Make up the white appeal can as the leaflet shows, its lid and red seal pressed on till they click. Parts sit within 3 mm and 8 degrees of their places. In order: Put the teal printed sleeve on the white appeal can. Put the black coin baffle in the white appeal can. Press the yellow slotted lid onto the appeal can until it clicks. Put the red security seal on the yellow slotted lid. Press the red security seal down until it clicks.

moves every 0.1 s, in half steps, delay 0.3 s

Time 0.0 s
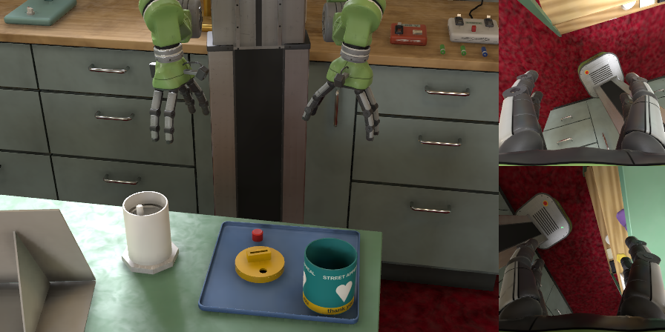C531 R458684599511599495454500411126t518426647i518574647m482574647r482426647e453651673 L546684599487599495411490544126t518574647i518426647m482426647r482574647e551653672

hold
L500500502 B502504499
B508513496
B516525493
B524536490
B529544488
R511500493 B531548487
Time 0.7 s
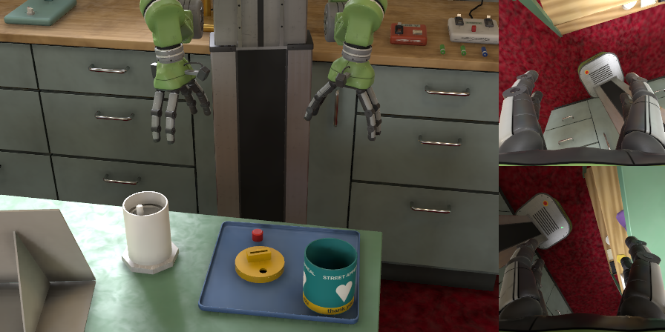C531 R460684598511599494454500411126t518426647i518574647m482574647r482426647e456651672 L547683597487599495411491545126t518574647i518426647m482426647r482574647e554653671

B530547488
B528543488
B523536490
B516525493
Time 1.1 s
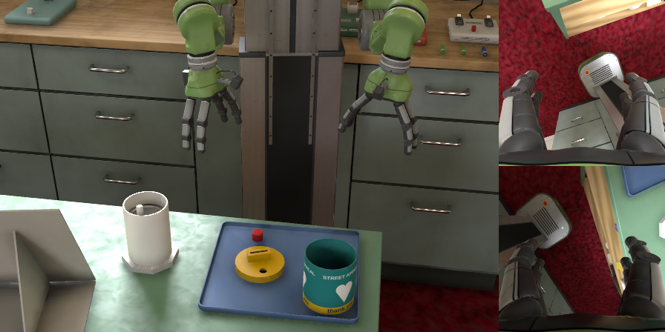C531 R479684587510599494451500413126t518426647i518574647m482574647r482426647e474651663 L566684583486599496413490548126t518574647i518426647m482426647r482574647e572653658

B508513497
hold
hold
hold
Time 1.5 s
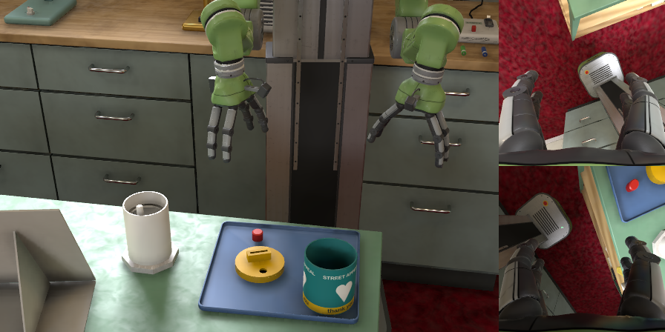C531 R491684579510599494448500414126t518426647i518574647m482574647r482426647e490650655 L578684573486599497414490550126t518574647i518426647m482426647r482574647e588653646

hold
hold
hold
L502500499
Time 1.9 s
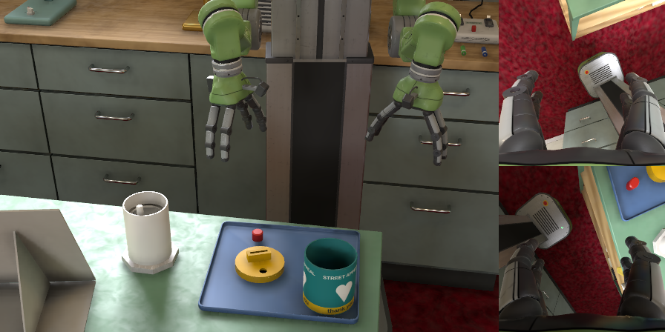C531 R489684580511599494448500414126t518426647i518574647m482574647r482426647e491650654 L577683574487599496414490550126t518574647i518426647m482426647r482574647e589653646

hold
hold
R509496481498486501500t500503500i500497500m500497500r500503500
R523494458495470504500t500504501i500495502m500495502r500505502e494506458
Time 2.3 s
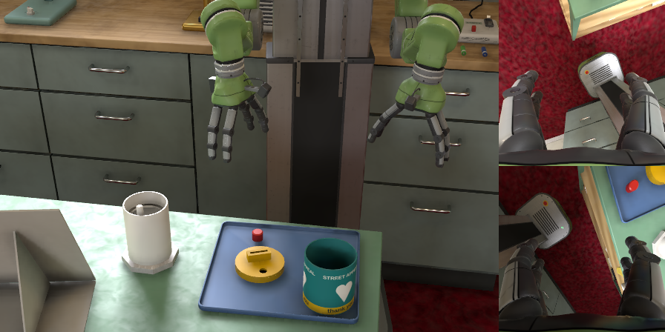C531 R491684579510599494448500414126t518426647i518574647m482574647r482426647e491651654 L578684573486599496414490550126t518574647i518426647m482426647r482574647e589653646

R531492443490448509500t500512504i500482505m500482505r500518505
R533492436489428512500t500501500i500499500m500499500r500501500
R534490438487418514500t500508501i500488502m500488502r500512502
R530492445487416514500t500495498i500508497m500508497r500492497e505500455
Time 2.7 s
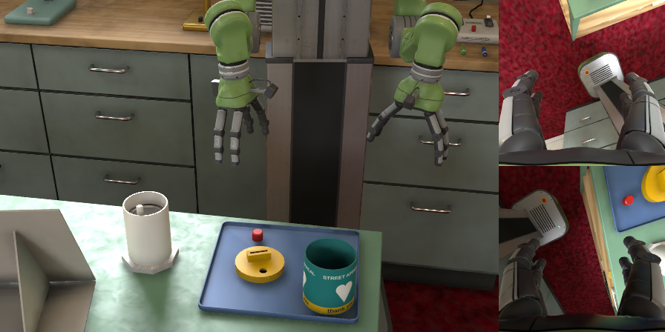C531 R493683573509599493463497407125t518430647i518570648m482570648r482430648e490651649 L577684573487599496414490550126t518574647i518426647m482426647r482574647e589653646

R527492450487414514500t500502500i500496500m500496500r500504500
R526492453488414516500t500495498i500508497m500508497r500492497
R526492455490416517500
R524492455491416519500
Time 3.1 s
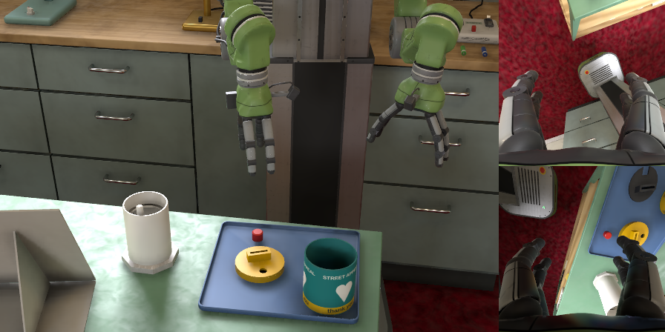C531 R500682559504599489525489404115t518434648i518564649m482564649r482436649e490650638 L578684573487599496414490550126t518574647i518426647m482426647r482574647e589653646

R523494458493416519500
R524494460494416521500t500499500
R522494460494416521500
R522494460496416522500
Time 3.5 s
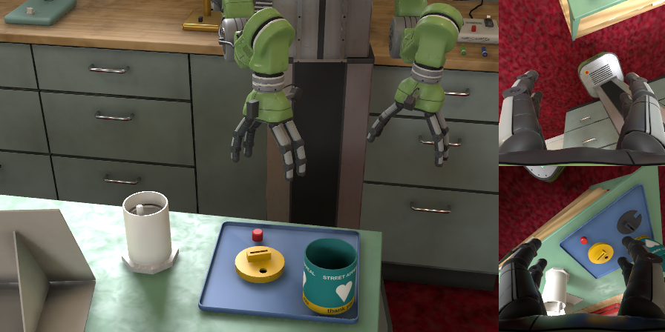C531 R506680549499599484580491440122t518431647i518569647m482569647r482431647e492647630 L577684573487599496414490550126t518574647i518426647m482426647r482574647e589653646

R522494460497416524500
R522494460497418524500
R522494462499418525500
R520494463502418527500
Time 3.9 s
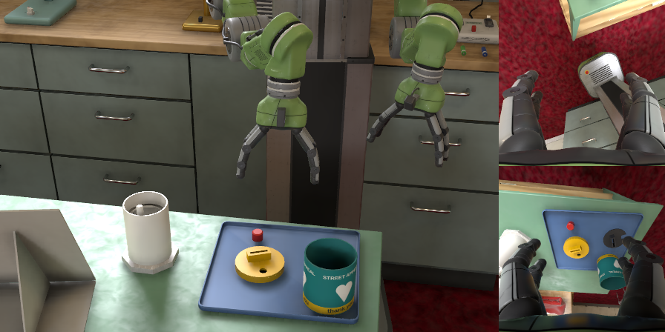C531 R511679539494598479600506501124t518430647i518569647m482569647r482431647e495644623 L578684573487599496414490550126t518574647i518426647m482426647r482574647e589653646

R522494460502418529500
R522494460502418529500
R522494460502418529500
R521496458503420530500
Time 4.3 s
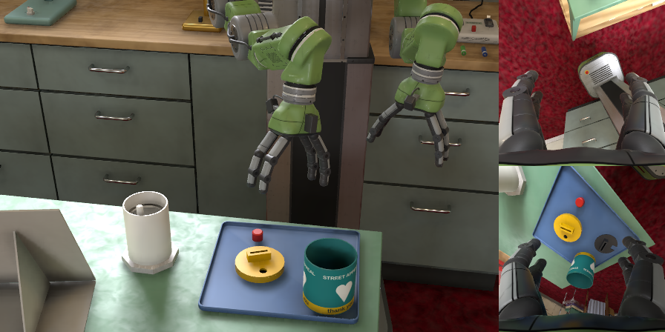C531 R516678530489596475577524560124t518430647i518569647m482569647r482431647e499641617 L578684573487599496414490550126t518574647i518426647m482426647r482574647e589653646

R523496458505420532500
R525494457508420533500
R524494453508420533500
R525496451508420533500
